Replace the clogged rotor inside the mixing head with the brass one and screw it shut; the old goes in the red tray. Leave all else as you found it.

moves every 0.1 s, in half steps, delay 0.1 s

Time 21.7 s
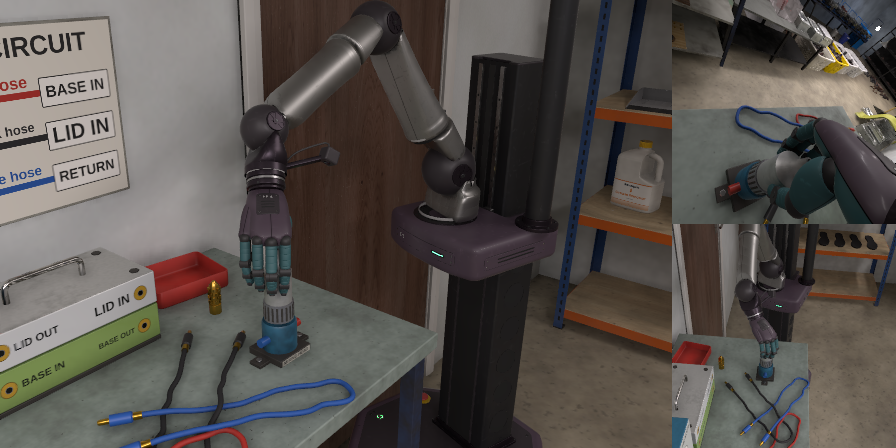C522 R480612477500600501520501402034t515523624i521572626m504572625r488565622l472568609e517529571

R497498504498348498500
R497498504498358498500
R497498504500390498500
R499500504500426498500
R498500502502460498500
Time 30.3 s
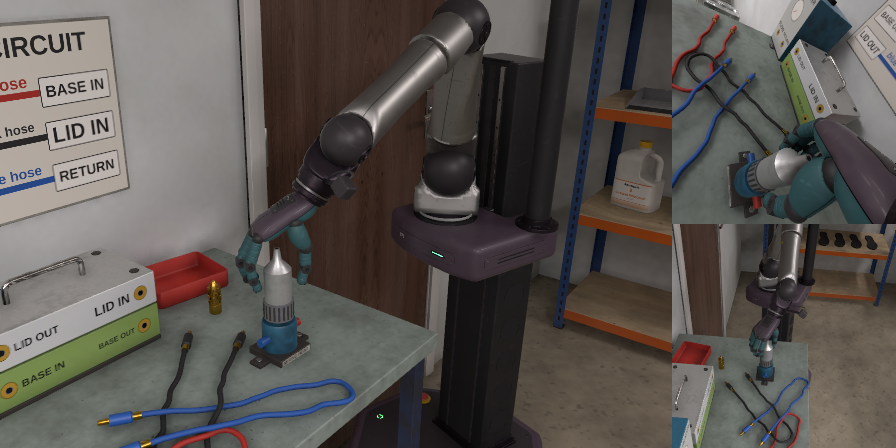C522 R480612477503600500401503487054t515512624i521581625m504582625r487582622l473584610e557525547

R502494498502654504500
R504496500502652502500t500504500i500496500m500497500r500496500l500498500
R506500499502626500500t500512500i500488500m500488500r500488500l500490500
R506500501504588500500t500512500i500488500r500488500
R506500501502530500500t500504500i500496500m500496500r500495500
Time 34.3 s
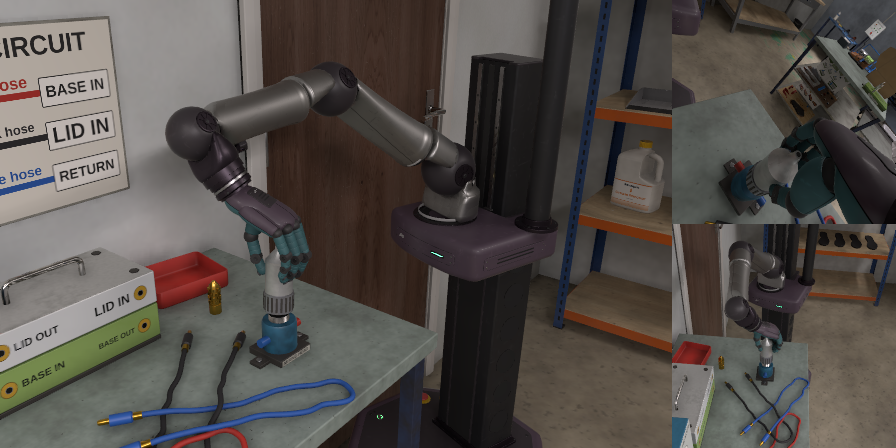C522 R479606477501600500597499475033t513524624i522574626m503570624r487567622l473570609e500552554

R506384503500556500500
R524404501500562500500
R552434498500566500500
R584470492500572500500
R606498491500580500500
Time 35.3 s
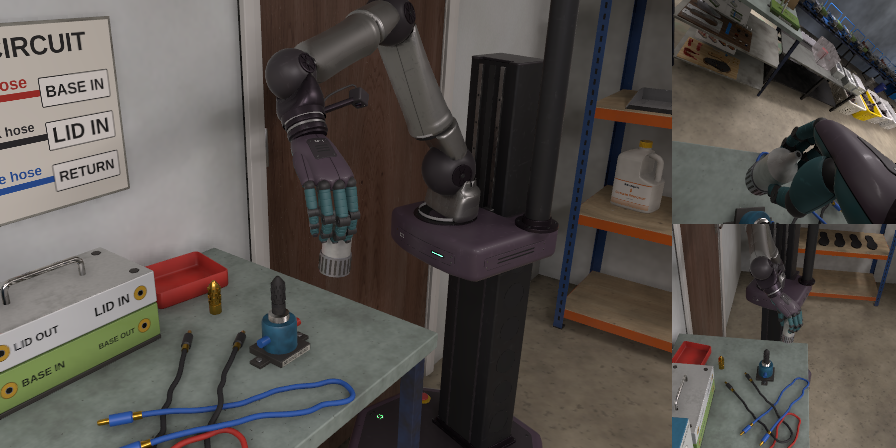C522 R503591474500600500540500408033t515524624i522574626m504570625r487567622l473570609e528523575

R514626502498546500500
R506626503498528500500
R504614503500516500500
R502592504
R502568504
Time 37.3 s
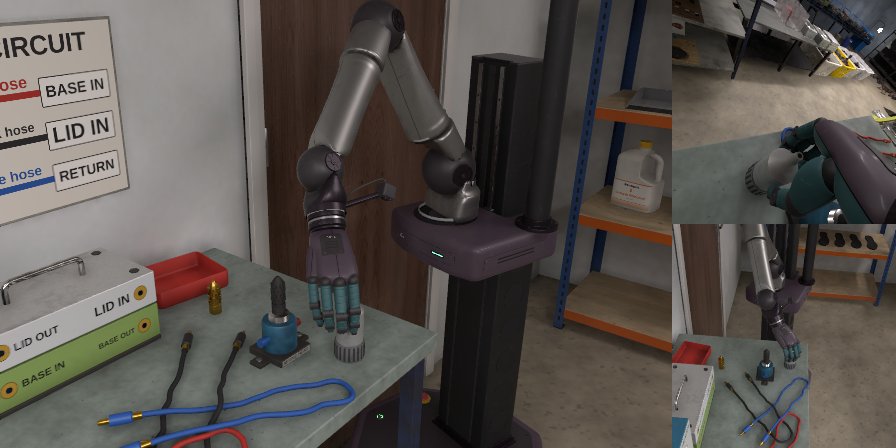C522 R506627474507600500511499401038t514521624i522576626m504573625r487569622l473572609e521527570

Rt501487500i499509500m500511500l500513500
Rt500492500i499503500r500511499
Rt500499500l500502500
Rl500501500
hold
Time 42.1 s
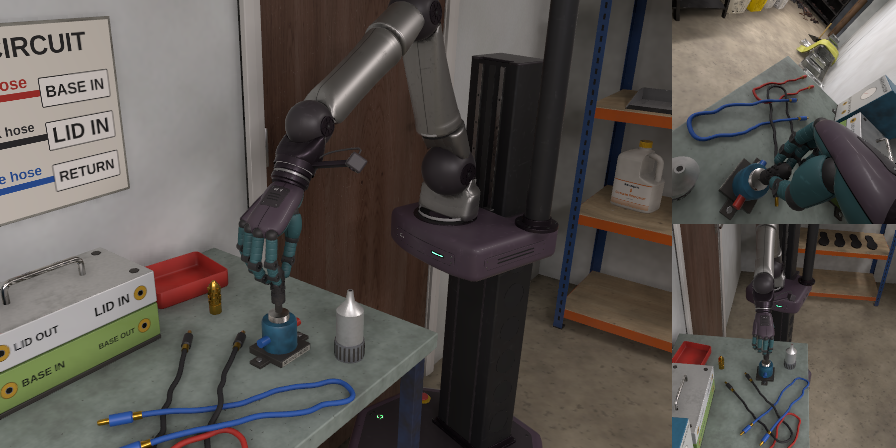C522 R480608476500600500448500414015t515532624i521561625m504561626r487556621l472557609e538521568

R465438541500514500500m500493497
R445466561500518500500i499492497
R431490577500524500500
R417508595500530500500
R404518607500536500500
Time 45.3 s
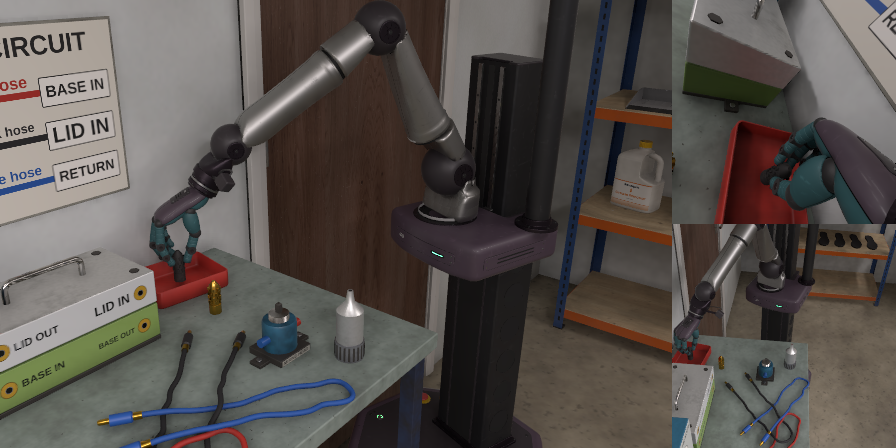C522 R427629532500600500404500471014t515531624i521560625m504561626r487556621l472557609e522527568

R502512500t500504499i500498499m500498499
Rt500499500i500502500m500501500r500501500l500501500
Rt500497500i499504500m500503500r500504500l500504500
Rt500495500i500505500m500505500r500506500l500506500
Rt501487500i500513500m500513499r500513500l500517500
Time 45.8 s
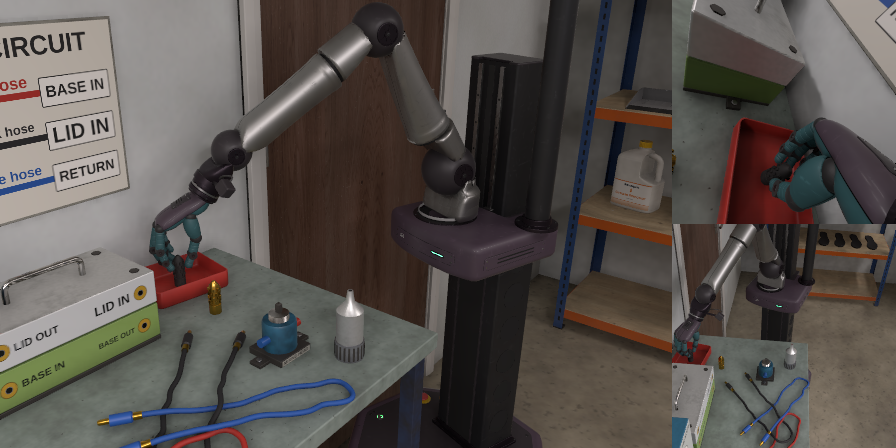C522 R427631531500600500404500471019t515529624i521563625m504564626r487558621l472559609e521528567

Rt500490500i500510500m500511499
Rt500494500m500507500r500510500
Rt500499500m500501500r500507500l501505500
hold
hold
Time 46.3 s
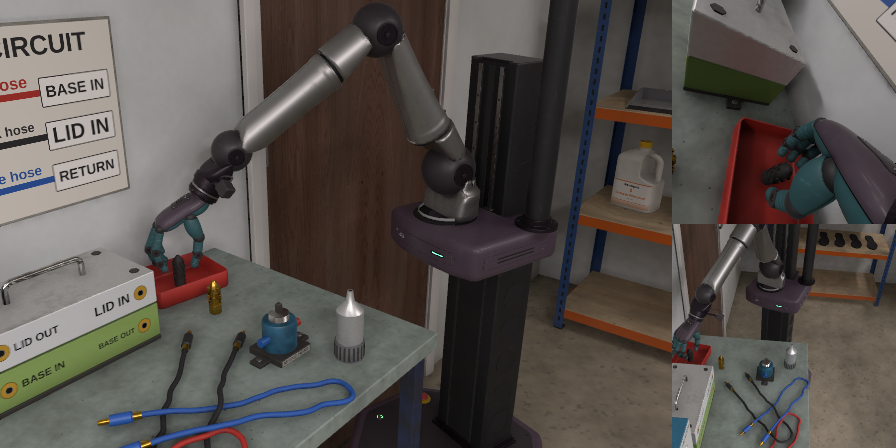C522 R427631531500600500404500471041t515519625i521574625m504575625r487573621l472576609e521528567

hold
R500472502
R500444502
R502414500500496500500
R507400495500494500500
R522406479500490498500
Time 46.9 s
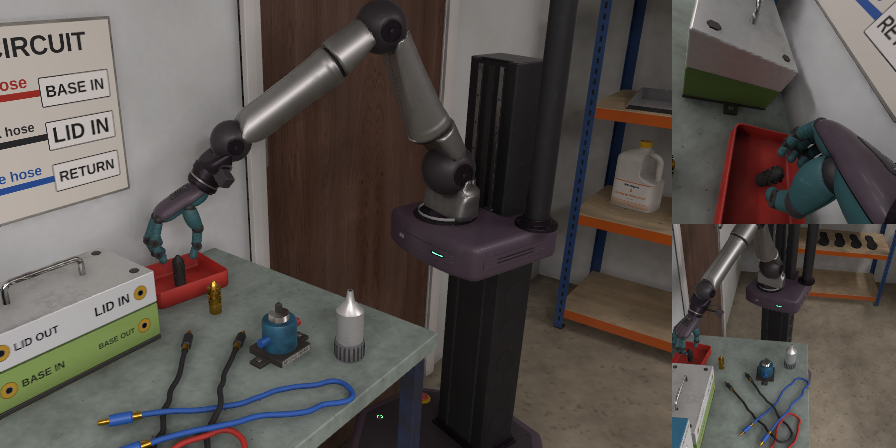C522 R427625531500600500404500470040t515519625i521574625m504575625r487574621l473577609e523526569

R537420461500488498500
R555448441500484500500
R569474425500482500500
R582494413500480500500
R585508409500478500500
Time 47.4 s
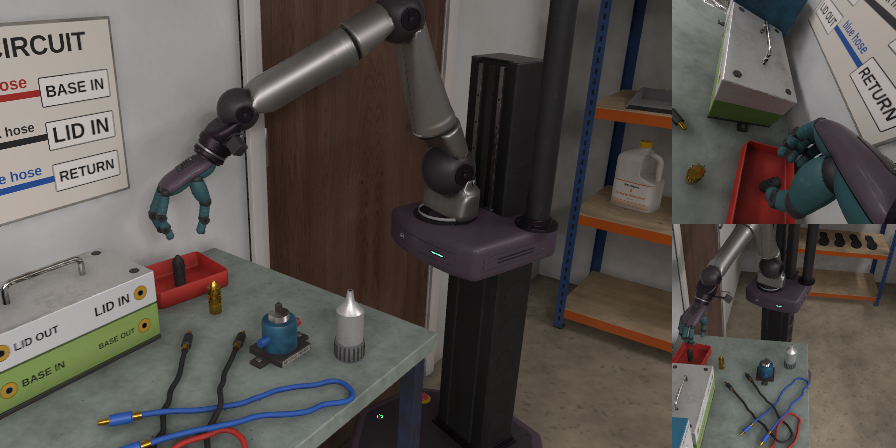C522 R435611523500600500407500462040t515519625i521574625m504575625r487574621l473577609e532522571

R577526420500480500500
R559544438500484500500
R538554463500490498500
R518552482
R507536495
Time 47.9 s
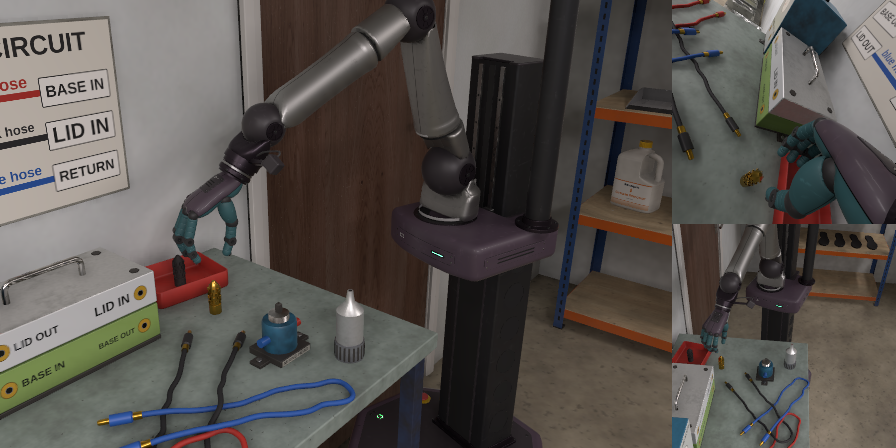C522 R448617508500600500413500451040t515519625i521574625m504575625r487574621l473577609e535522568

hold
hold
hold
hold
R498518502
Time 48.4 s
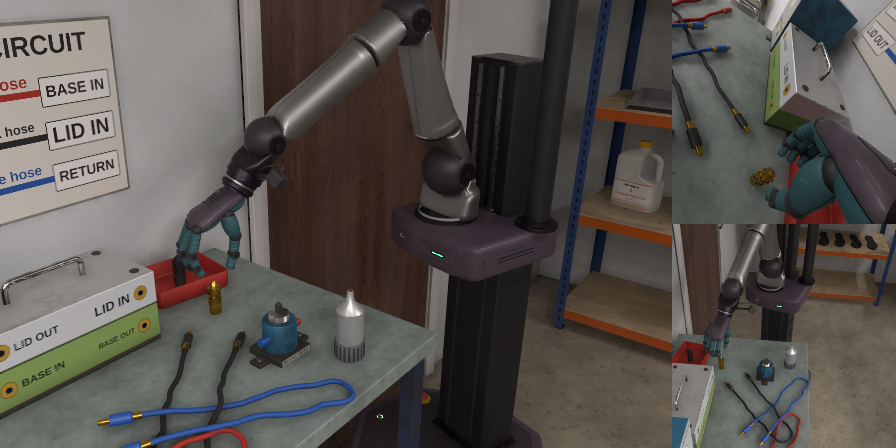C522 R449621508501600500413501451040t515519625i521574625m504575625r487574621l473577609e533523566

R496538502
R496554502
R498558502500500502500
R500550502
R502540502
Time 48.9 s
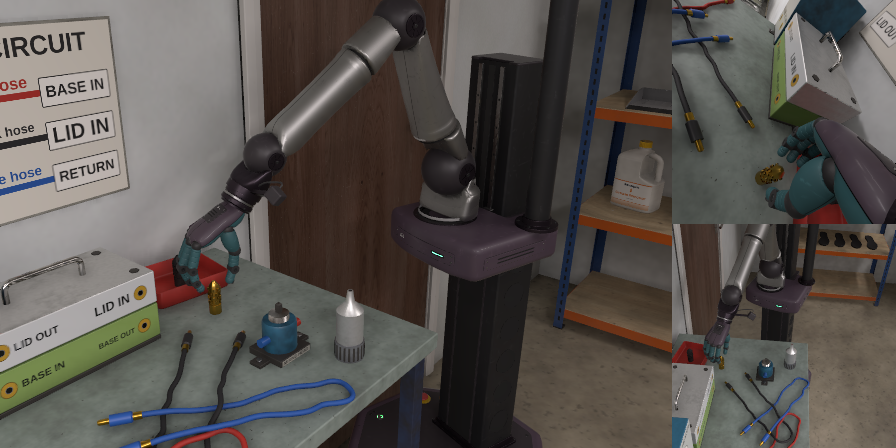C522 R448629508500600500413501451040t515519625i521574625m504575625r487574621l473577609e530525564

R502524502
hold
hold
Rt500506500i500495500m500495500r500496500l500496500
R500500502
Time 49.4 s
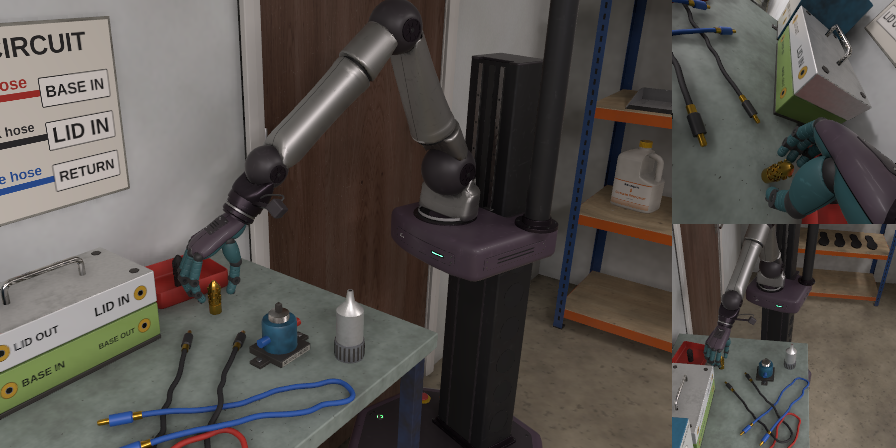C522 R449634508500600500413500450040t515519625i521574625m504574625r487574621l473577609e529526561

Rt500506500i500495500m500495500r500496500l500496500
Rt500505500i500495500m500495500r500496500l500496500
Rt500505500i500495500m500495500r500496500l500496500
Rt500505500i500495500m500495500r500496500l500495500
Rt500505500i500495500m500495500r500496500l500495500
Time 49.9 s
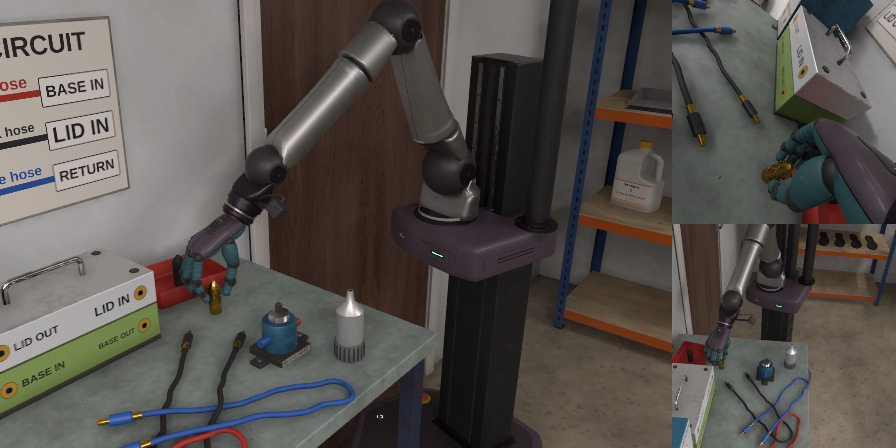C522 R449634507500600500413500450022t515528625i521565625m504566625r487567621l473570609e529526561

Rt500504500i500495500m500495500r500496500l500495500
Rt500500499i500500499m500495500r500496500l500495500
Rt500503499i500498499m500499500r500493500l500493500
Rt501510497i500495499m500499499
Rt501514497i500493499
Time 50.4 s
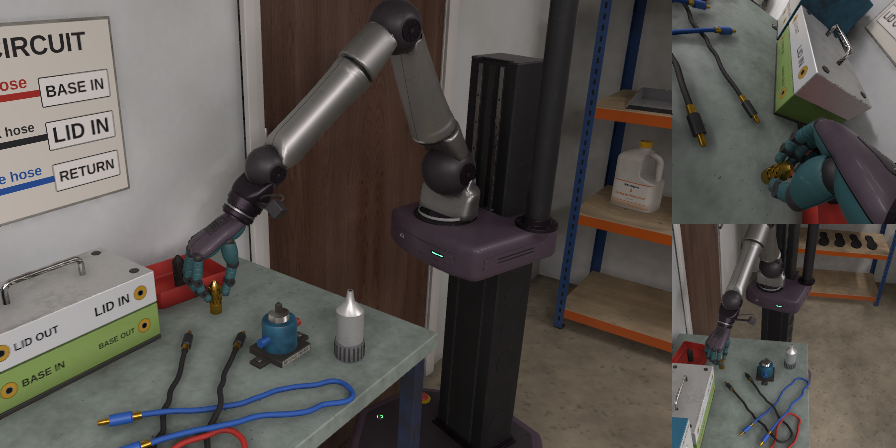C522 R449634507500600500413500450017t515530624i521563625m504561626r487560621l472561610e529526561

Rt501512497m501498499
Ri499493498m501497499r500499500
Rm501496498
Rm500496498
hold
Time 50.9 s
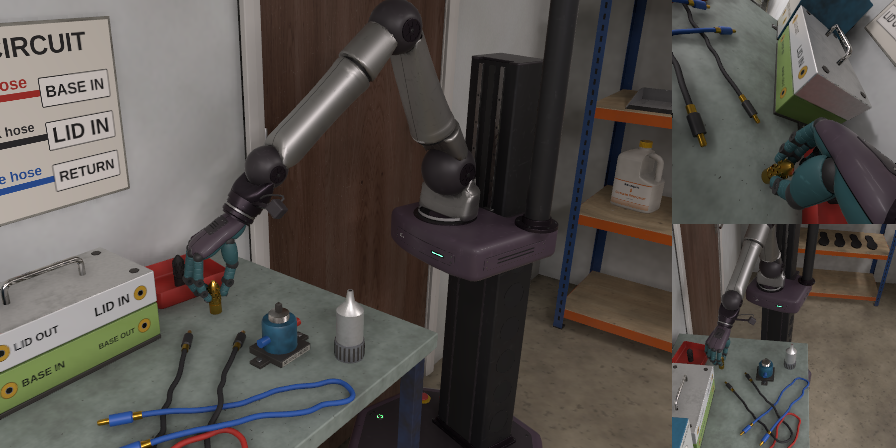C522 R449634508500600500413500451015t515532624i521563626m504562625r487557621l472559609e529526561

hold
R500472502t501511497i499492498
R500442502
R502410502498498500500t501513496
R506390497498496500500i500491497
R518388486498492500500t502515495m500495498
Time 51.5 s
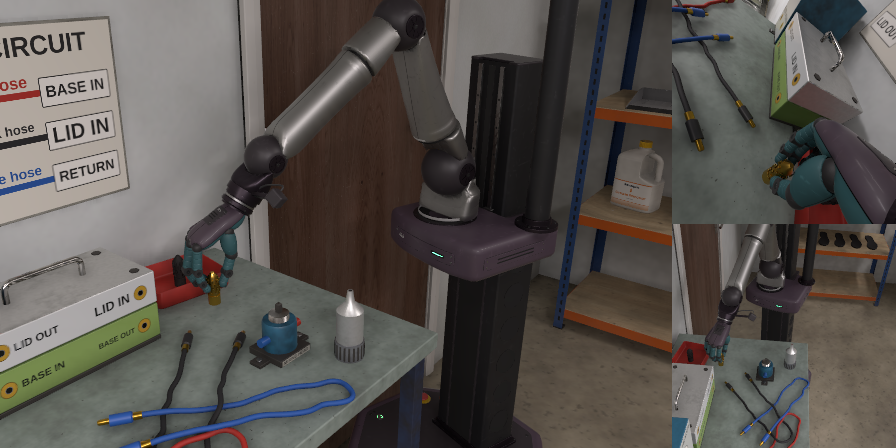C522 R449627507500600500413500450015t515532624i521563626m504562625r487557621l472559609e531524564

R533396470500488500500
R554420451500482502500i499490497
R570440433498478502500
R590456414498472502500
R603464401496468502500
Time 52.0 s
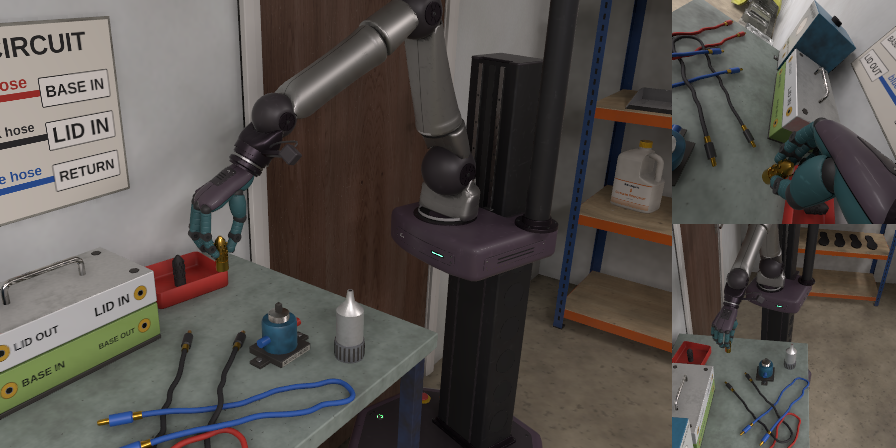C522 R456609501499600499418499443014t515533624i521563626m503562625r487557621l472559609e539520570

R608468396496466502500
R605476400496468502500
R587494419498474502500
R565516440498480502500
R540532465498486502500
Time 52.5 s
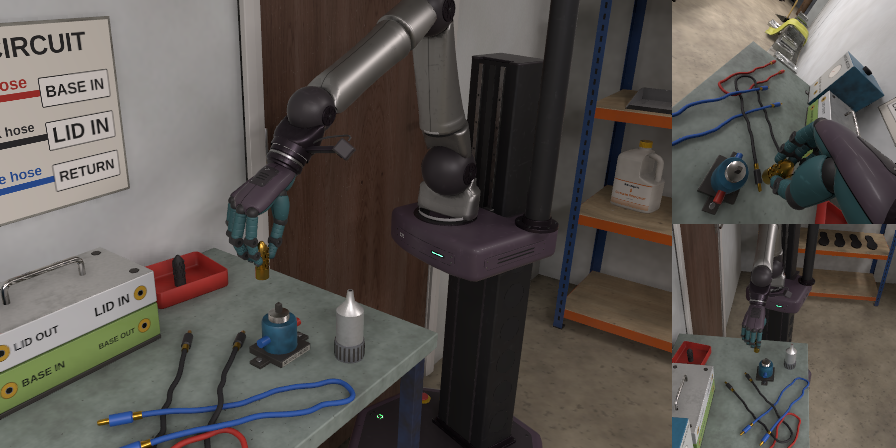C522 R475604481498600498432497427014t515533624i521563626m503562625r487557621l472559609e544519569

R520536483
R509528495
hold
hold
hold
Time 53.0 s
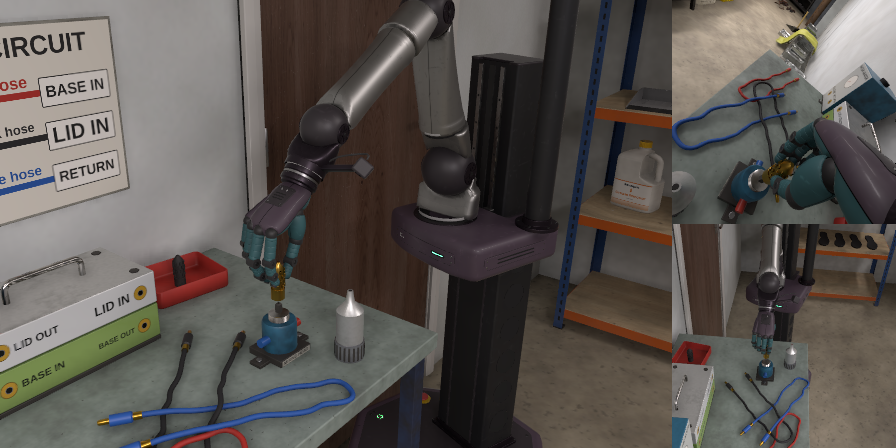C522 R480610476497600497436496423014t515533624i521563626m503562625r487557621l472559609e543520566

hold
hold
R499498504496500497500
R499500506493502495500
R499506506
R499510506
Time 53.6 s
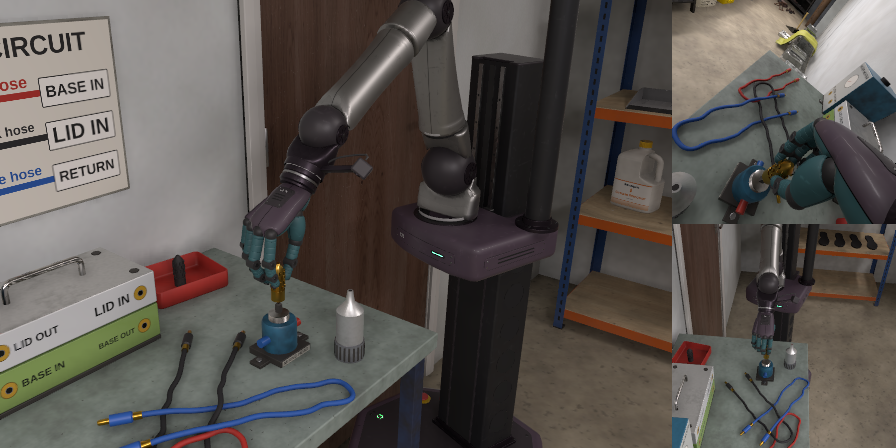C522 R480610476498600495436495423014t515533624i521563626m503562625r487557621l472559609e542520566

R500512504
R500512502
R502512502
R502512502
R502512502
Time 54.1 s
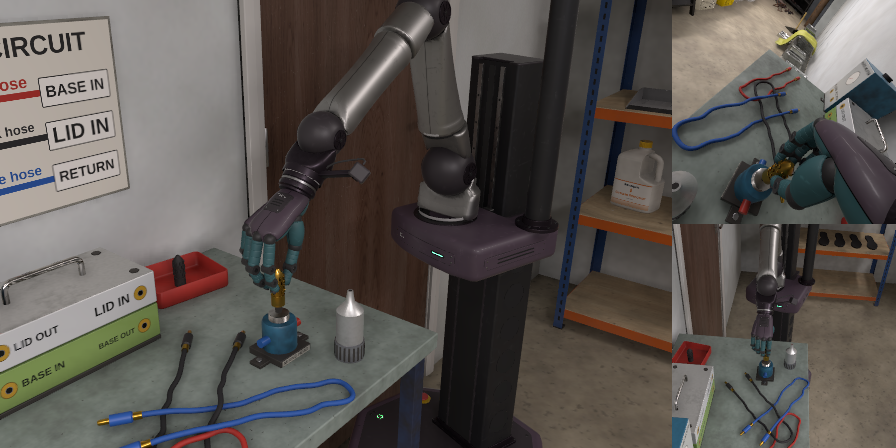C522 R480613477499600494436495424014t515533624i521563626m503562625r487557621l472559609e541520566

R500512502
R500512502
R500512504
R500508504t502513496i499489496m501495498
hold
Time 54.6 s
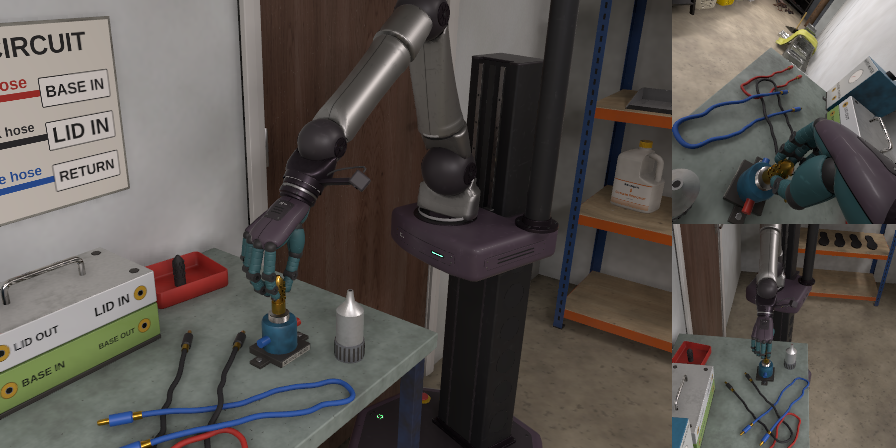C522 R480616476499600494436495424014t515533624i521563626m503562625r487557621l472559609e541521565

hold
R500498502
hold
hold
R500498504
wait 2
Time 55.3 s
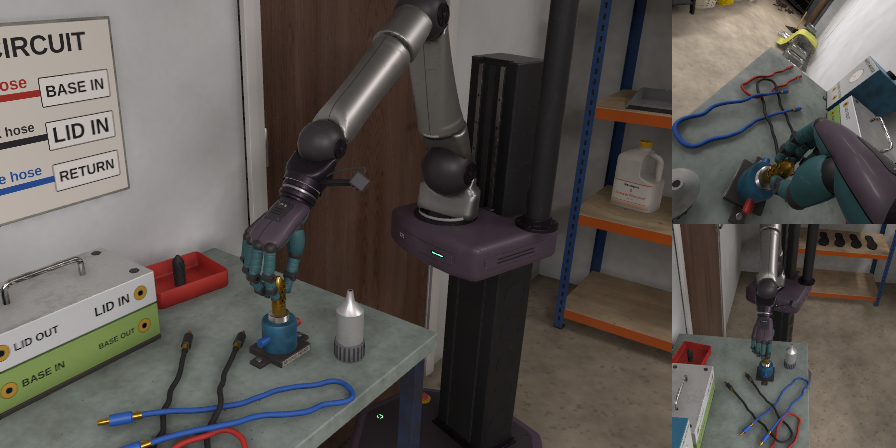C522 R480616476499600494436495424014t515533624i521563625m504562625r487557621l472559609e540521565

Rt502509498i500493498m500496499
R500496504t500503500i500498500m500499500
R500494504t500499500i500501500m500501500r500501500l500501500
R500490504t500497500i500503500m500504500r500504500l500504500
R500470502t500494499i500505499m500506499r500507500l500507500
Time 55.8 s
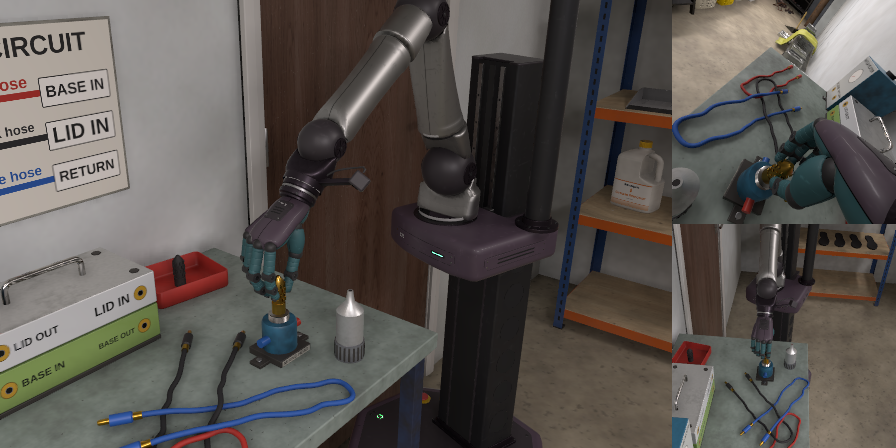C522 R480615477499600494436495424018t515531625i521564626m504563625r487557621l472560609e541521565

R502446502500496500500t500482499i499517499m500517499r500517500l500522500
R506422501500482500500t500480500i499519500m500515500r500522501
R514410500502466500500i500514500m500514500l500515500
R532422500502448500500r500511500l501507499
R556442497502432502500m500504500l500505499
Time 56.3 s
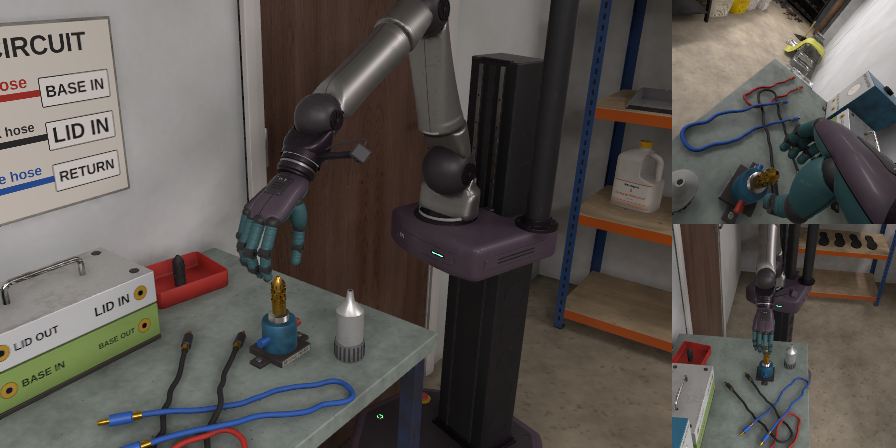C522 R481604476500600495444495417058t515510624i521584625m504582625r487581622l472583610e541519570

R578470494502418502500
R592488493504406501500
R598498492504400501500
R598504492502402502500
R584520494502410500500
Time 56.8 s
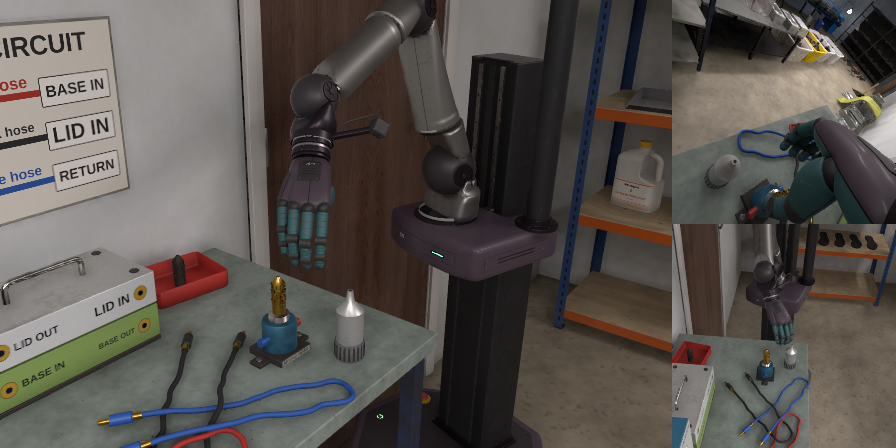C522 R497599475500600498499498400060t515509624i521584625m504584625r487584622l472587609e536519576

R566538496502424500500
R540546499502444500500
R520544502502462500500
R508530503500478500500
hold
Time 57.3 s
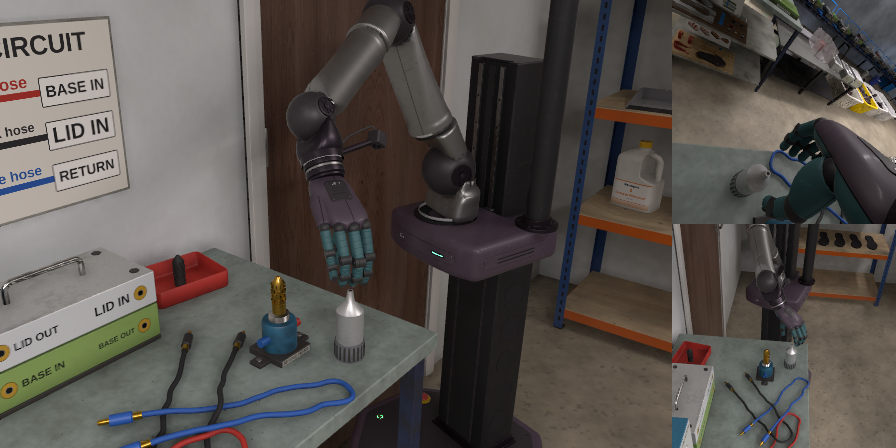C522 R507606474500600500541500409060t515509624i521584625m504584625r487584622l472587609e526524574

hold
hold
hold
hold
R500518504t500504500i500498500m500499500r500498500l500498500
R500538502t500510500i500495500m500498500
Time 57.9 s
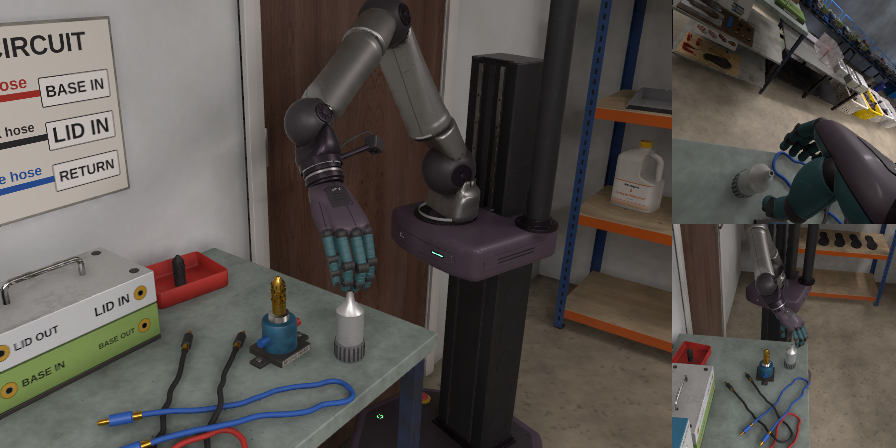C522 R507608474500600500544500410060t515509624i521584625m504584625r487584622l472587609e524525574

R500564502t500504500i500498500m500499500
R502576502t500499500m500499500
R502578504t500496500
R502570504500500500500
R500556504
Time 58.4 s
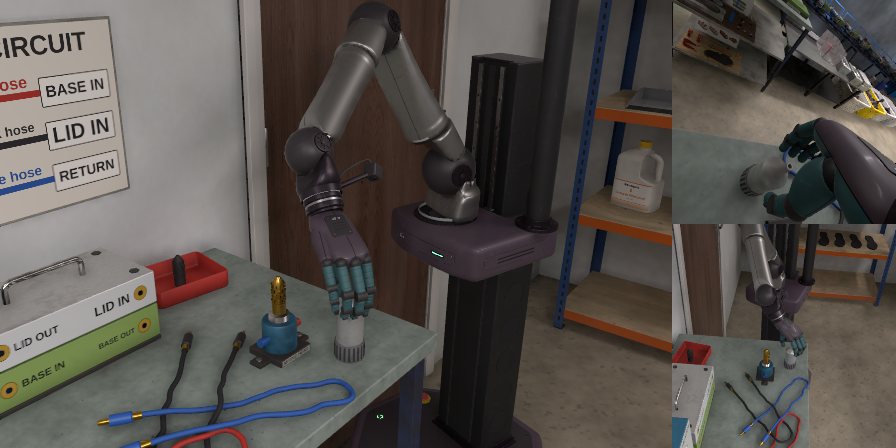C522 R507621474500600500544500410055t515512624i521582625m504583625r487583622l472585609e519528572

R500542504
R500526502
hold
R502504502
Rt500506500i500494500m500494500r500494500l500492500
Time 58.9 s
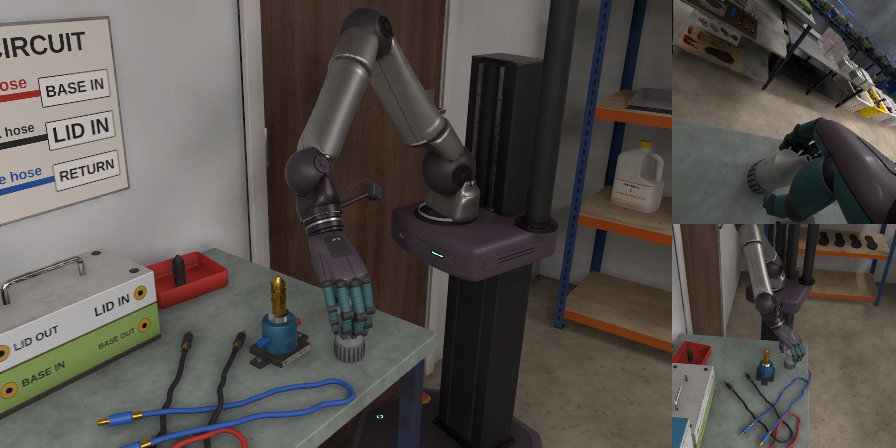C522 R507628474500600500544500410055t515512624i521582625m504583625r487583622l472585609e515531570

Rt500512500i500488500m500488500r500488500l500486500
Rt500512500i500488500m500488500r500488500l500487500
Rt500501500i500499500m500499500r500495500l500497500
Rt501507498i499498499m500502499
Rt502520495i499491498m500498499
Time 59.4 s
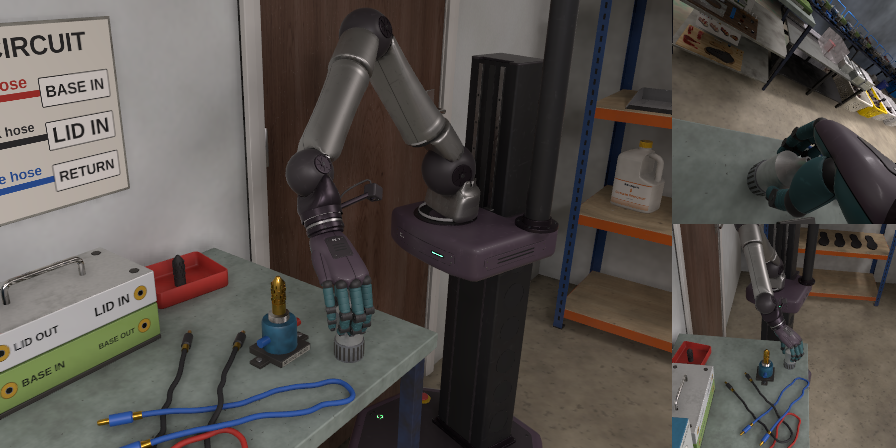C522 R507628474500600500544500410039t515520625i521574625m504574625r487571622l472572609e515531570

Rt503531490i499484496m501493498
Rt502528491i500483496
Rt502529491i500479495m501489498r500496500l500496500
hold
Rt503529490i499479495m500488497r500496500l500496500
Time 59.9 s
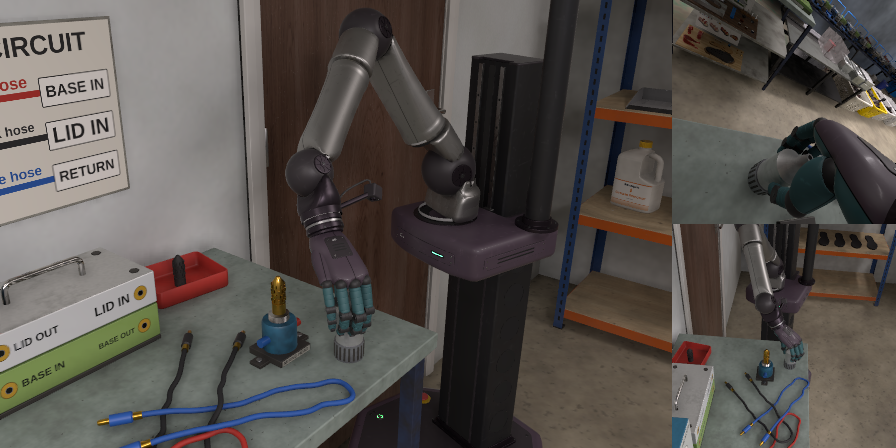C522 R507628474500600500544500410034t515524624i522573625m504574625r487570622l472572609e515531570

Rt503530490
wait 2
R500474502
R500448502
R500414502500498500500
R500388504500494500500
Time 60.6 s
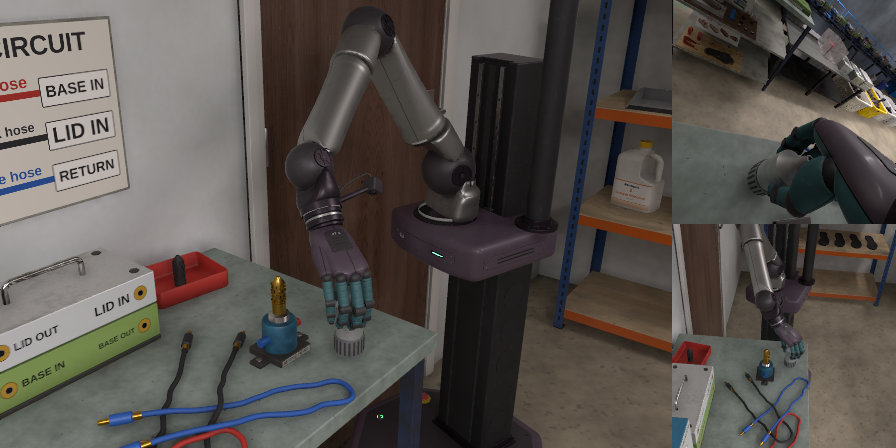C522 R507624474500600500544500410034t515524624i522573625m504574625r487567622l472569609e517530570

R500368504500482500500
R498356502500468500500
R496360502500458500500
R488370503500452500500
R465392506500450500500t504531490
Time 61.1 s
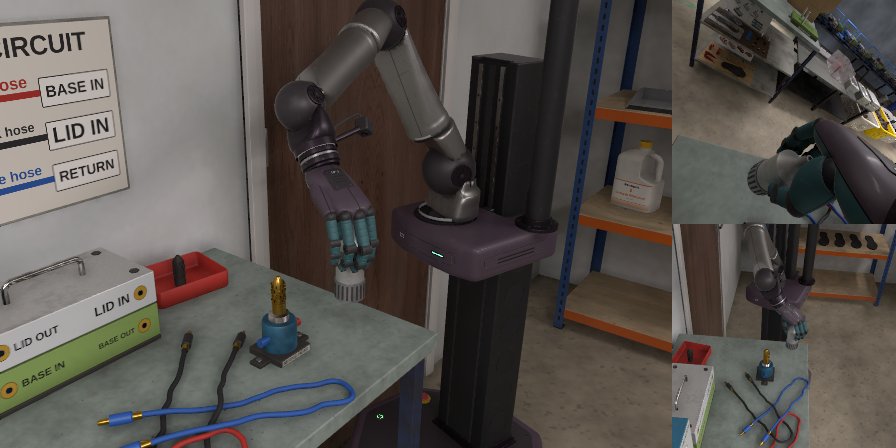C522 R507598474500600500559500419034t515524624i522573625m504574625r487567622l472569609e522526573

R437416510500448500500
R409440513500444498500
R391458516502442498500
R387476516502442498500
R395494515502446500500t504530490
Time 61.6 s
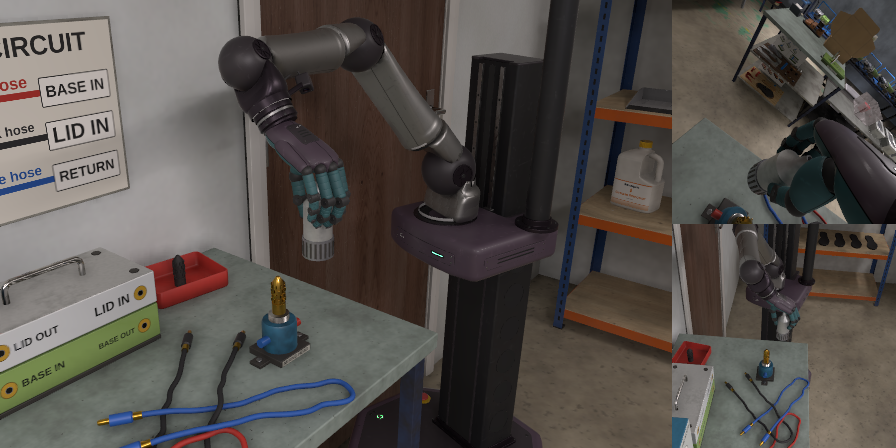C522 R493583475501600499584499446034t515524624i522573625m504574625r487567622l472569609e511535566

R421526514500450500500
R447560511500454500500
R473586507500458500500
R487600506500460500500
R496596502500466500500t503529490
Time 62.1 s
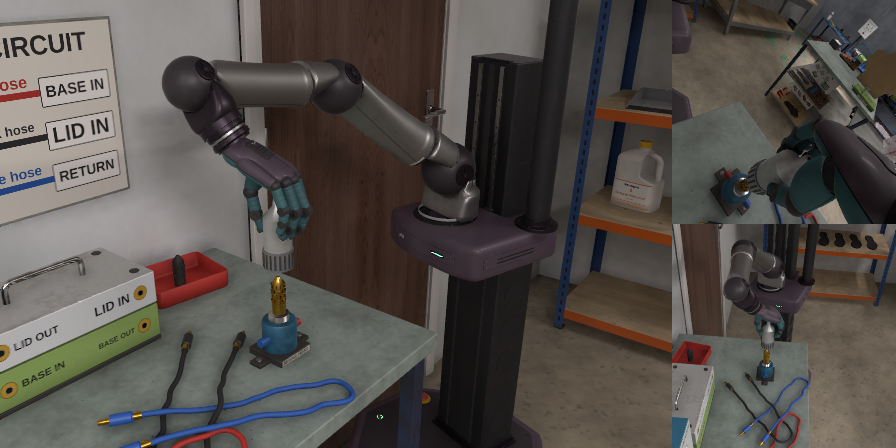C522 R479592477501600500597499476034t516524624i522573625m504574625r487567622l472569609e501551552

R500586504500472500500
R502568504500482500500
R500550504500490500500
R500530504
hold
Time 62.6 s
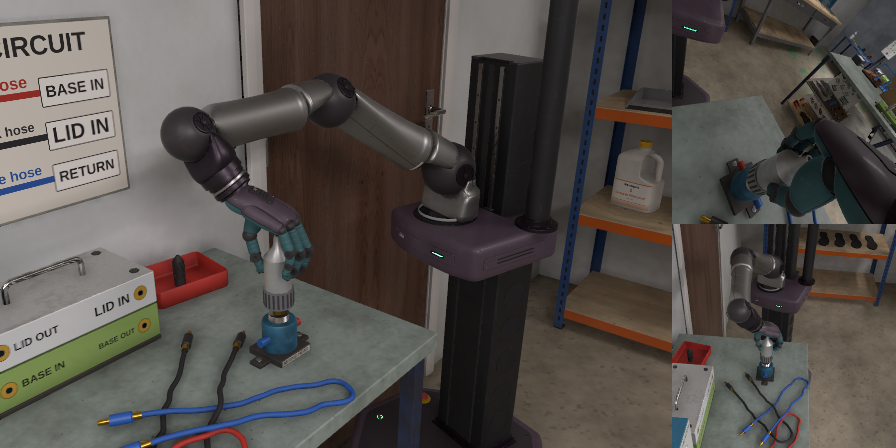C522 R479607477501600500600499491034t516524624i522573625m504574625r487567622l472569609e499557549

hold
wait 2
R502498502
R502500500
R502504500
R500506502
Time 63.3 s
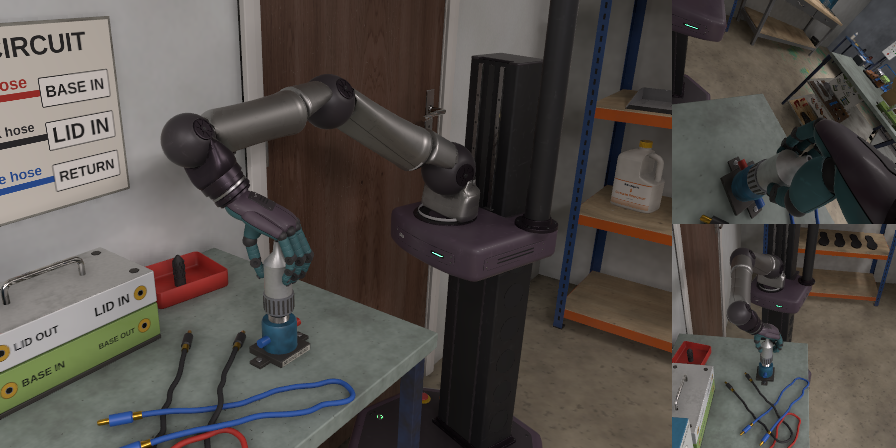C522 R479608477501600500600499491034t516524624i522573625m504574625r487567622l472569609e498558549

R500508502
R500508504500502500500
R500508504500510500500
R500506504500524500500
R500502504500540500500
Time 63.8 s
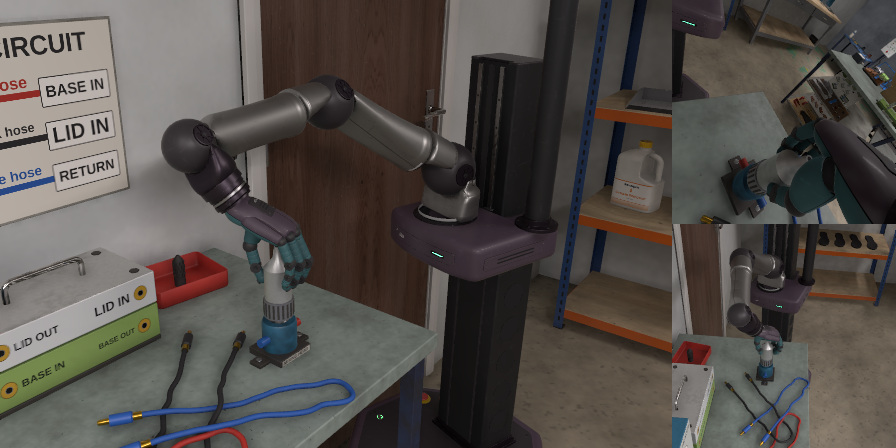C522 R479611476501600500599499489034t516524624i522573625m504574625r487567622l472569609e498558550

R502502504498552500500
R502500504498566500500
R502500504498580500500
R502500504500602500500
R504500503500624500500
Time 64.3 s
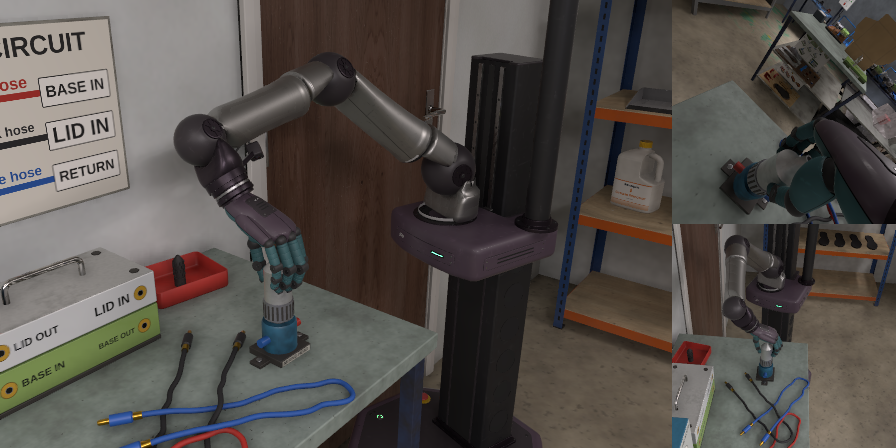C522 R479611477501600500586499450034t516524624i522573625m504573625r487567622l472569609e499550560

R504500503498638500500
R504500503498646500500
R502502504498646500500
R502502504498644502500t503529490i498482495
R502502504498630502500
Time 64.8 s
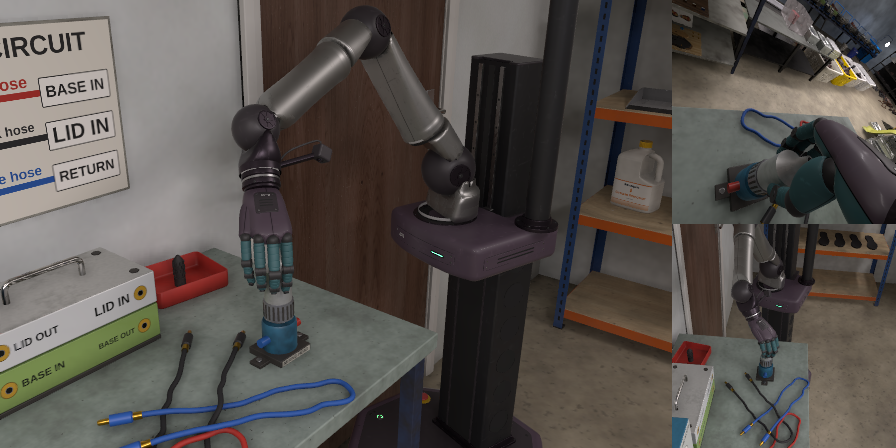C522 R480611477501600500511500401034t515523624i522572625m504573625r487567622l472569609e515530573

R502502504498614502500
R502502504498602502500
R502500502498596502500t504530490i499480495
R502500502500594502500
R502500502500594502500
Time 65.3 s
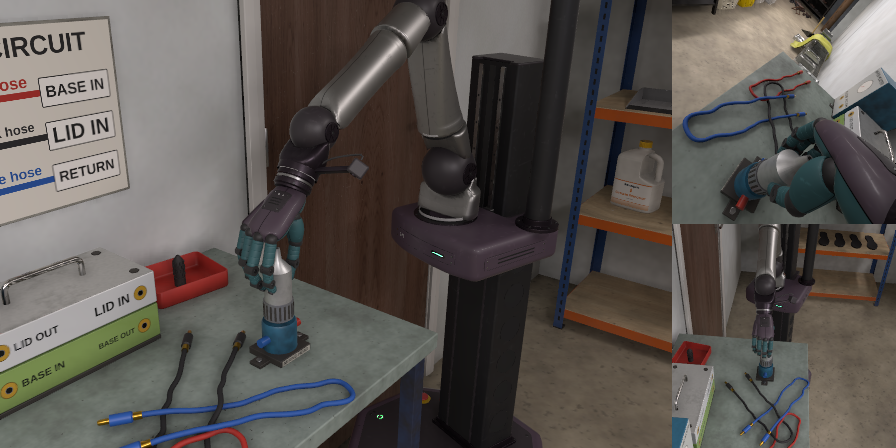C522 R480611477500600499439499421034t516524624i521573625m504574625r487567622l472569609e540521566

R502502502500600502500
R500500502502614502500
R500500502502626502500
R500500502504638503500e561564376
R500500502504644503500
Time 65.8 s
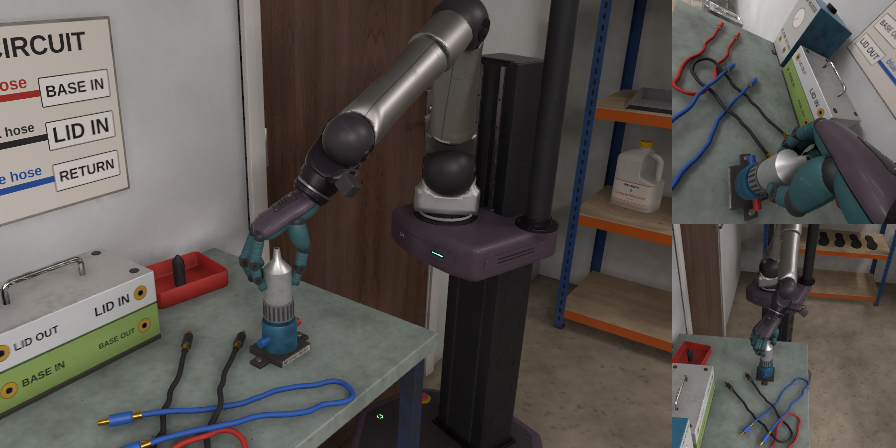C522 R480611476501600498401501483034t517524624i521573625m504573625r487567622l472569609e556523551

R500500502504648503500t501530490m501489497
R500500502504650501500
R500500502504650501500
R502500502504638500500
R502500502504606500500t502530490i499482495m500490497
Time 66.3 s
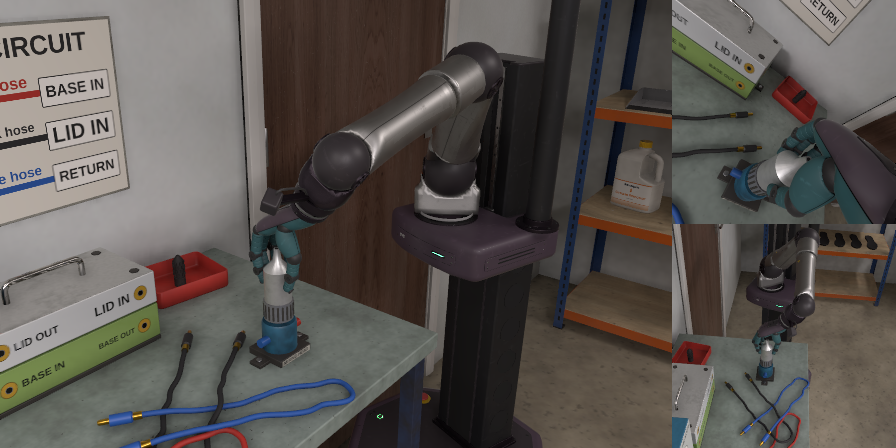C522 R479611476499600499433500575034t515523624i521572625m504573625r487567622l472569609e558541526

R504500503502568498500t503529491
R504500503502536498500t503528491i499483496
hold
hold
hold
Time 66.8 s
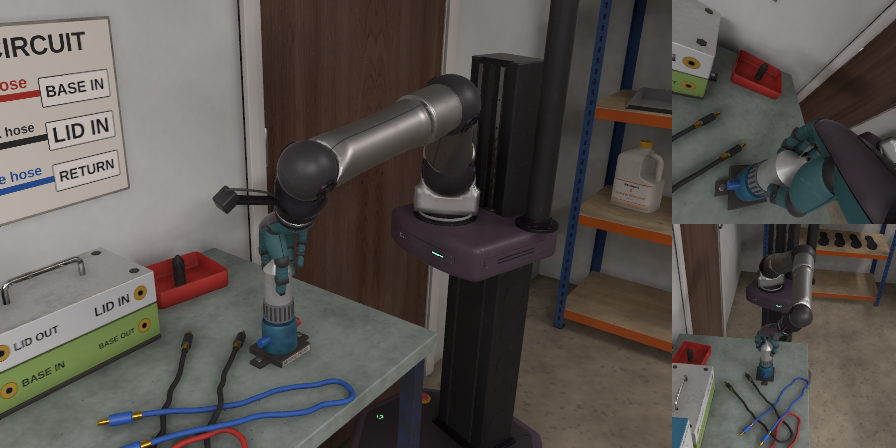C522 R479611476499600500467500595034t515523624i521572626m504573625r487567622l472569609e548553518

hold
R504500503500486500500t502523493i499485496m500492497
R502502504500466498500t501510498i500494499m500497499
R502502504500426498500t500499500i500501500m500501500r500501500l500501500
R502502502500388500500t499498500i500503500m500503500r500503500l500503500
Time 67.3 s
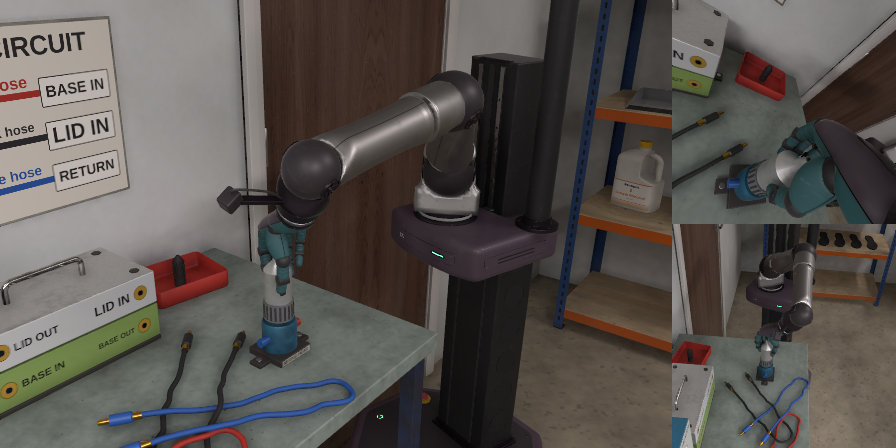C522 R479612476500600500459500591036t516522624i521573626m504573625r487567622l472569609e550551519

R502500502500358500500t499496500i500505500m500505500r500505500l500505500
R506498503502344500500t499489500i500510500m500511501r500514500l501511500
R507496505502338502500t499489500i500506500m500506501r500511500
R508498503500338502500t499494500r500508500l501507500
R508498501500350502500t499500500l500504500
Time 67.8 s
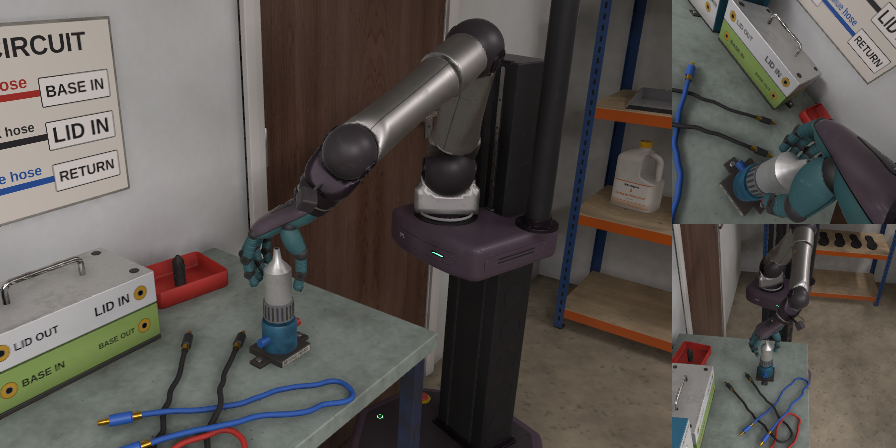C522 R479612476501600500402501520057t515510625i521582626m504582626r487580622l473580609e560533536

R506496501498362502500t500502500
R504496501499376504500
R502494504497386504500
R500492504497394504500
R499492504496398502500
